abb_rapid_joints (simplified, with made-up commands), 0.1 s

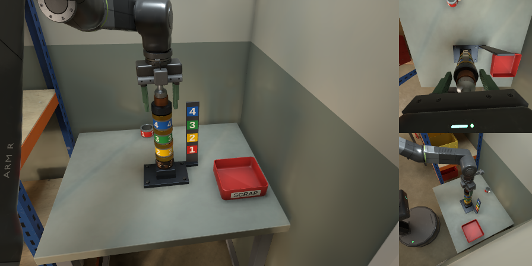R joints 11 49 55 0 76 161, 663 -189 259, 0 0 -100, 14 -99 0, 66. Torso joints 476. Base. Camera 18 -216 605, 82 -10 -56, -11 -99 3
MoveAbsJ [11.5,48.6,55.3,0.0,76.0,160.7], v10, fine, tool0;
g_MoveTo 66.3;
Set_torso [476.4];
Set_base [0.0,0.0,0.0];

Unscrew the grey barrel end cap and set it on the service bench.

MoveAbsJ [11.5,48.6,55.3,0.1,76.1,167.0], v10, fine, tool0;
g_MoveTo 26.3;
Set_base [-0.2,0.2,0.0];
